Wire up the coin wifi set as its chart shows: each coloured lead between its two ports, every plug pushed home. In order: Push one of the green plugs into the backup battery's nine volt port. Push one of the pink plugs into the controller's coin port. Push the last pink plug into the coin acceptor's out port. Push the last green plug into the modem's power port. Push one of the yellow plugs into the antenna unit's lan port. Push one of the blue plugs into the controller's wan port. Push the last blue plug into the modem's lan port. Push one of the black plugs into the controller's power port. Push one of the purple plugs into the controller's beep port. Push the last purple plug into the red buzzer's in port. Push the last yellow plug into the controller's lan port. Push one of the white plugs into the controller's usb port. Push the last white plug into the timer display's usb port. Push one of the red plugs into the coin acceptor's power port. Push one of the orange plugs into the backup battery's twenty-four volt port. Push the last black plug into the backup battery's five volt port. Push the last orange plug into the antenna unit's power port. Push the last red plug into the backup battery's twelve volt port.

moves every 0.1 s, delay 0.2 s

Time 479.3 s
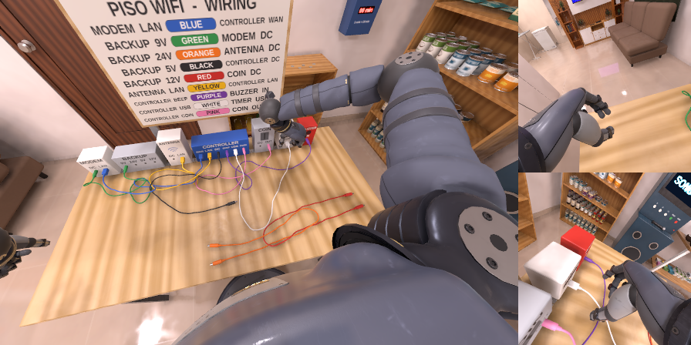C554 R537626378497599515599501515053t515501626i519596627m505542591r490540566l479539560e578544338 L366611277489593534595500532022t514472624i523435625m507434625r490460566l478460559e368551195 E474554

Rm500501496
Rm500501497
R501500499t501504501i500496501
R503501496500502500500t501512501i500488501
R507501493500506500500t500513501i499488500
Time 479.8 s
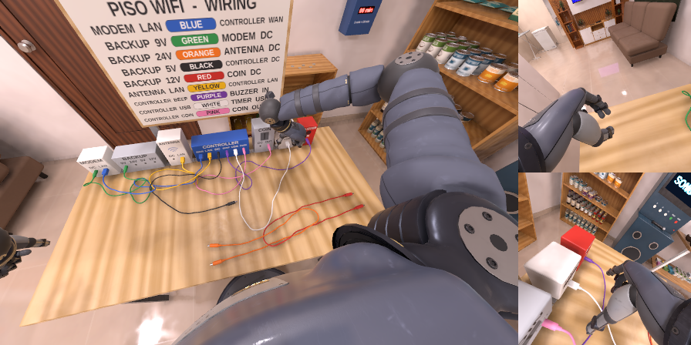C554 R537626378497599515599501515071t515488623i515604624m506543575r490540566l479539560e578544338 L366611277489593534595500532022t514472624i523435625m507434625r490460566l478461559e368551195 E474554

R513502488500511500500t500512498i500492498
R517503483500515500500t500510493i500491488
R520504480500517500500t500513485i501488483
R521504479500519500500t501510485i501490485
R522504479500519500500t501511489i501490493
